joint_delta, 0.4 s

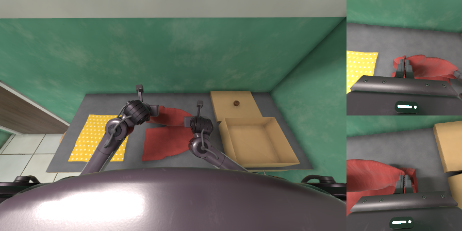R joints 3 24 -52 123 65 -74 -10, 447 -107 109, 61 0 -79, 0 -100 0, 3. L joints 0 22 -25 133 -16 -90 49, 459 119 189, 62 0 -79, 0 -100 0, 3. Torso joints 755. Base. Head 0 58. Camera 122 1 671, 53 0 -85, 0 -100 0

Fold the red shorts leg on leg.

R500500500500500501500499 L501500499498500501501499 B500500500
